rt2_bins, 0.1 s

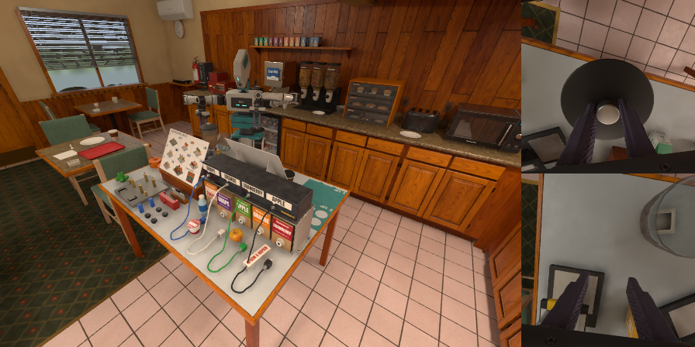R 408 -270 231, 0 0 -100, 42 91 0, 54. L 372 198 278, 21 0 -98, 1 100 0, 31. Base. Camera 2114 616 900, -84 -18 -52, -22 98 1

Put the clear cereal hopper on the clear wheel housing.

0 118 142 128 128 128 128 164 128 128 128 128 128 128 214 128 128 128
